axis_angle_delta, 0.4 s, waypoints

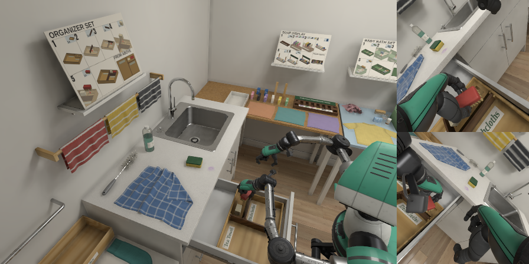R 505 -281 226, 0 1 -100, 98 19 0, 39, tips 15 9 116, 15 84 117, 6 43 74, -10 40 66, -22 39 59. L 564 -126 111, -1 0 -100, -95 32 1, 32, tips 15 -23 124, 24 -70 125, 6 -70 125, -10 -43 56, -22 -41 51. Base. Camera 486 764 1164, 31 -74 -59, -92 -40 1

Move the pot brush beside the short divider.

right position: 0.0 0.0 0.0; gripper: 4.0; thumb: 0.1 -0.1 0.0; index: 0.0 -0.1 0.0; middle: 0.0 0.0 -0.1; ring: 0.0 0.0 -0.1; little: 0.0 0.0 0.0
left position: 1.9 -0.4 -0.8; rotation: 0.01 -0.01 1.00 14.8; gripper: 1.7; thumb: 0.1 -1.0 -0.2; index: -0.1 0.4 -0.1; middle: 0.0 0.5 -0.2; ring: 0.0 0.0 0.0; little: 0.0 0.0 0.0
base: 0.0 0.0 0.0
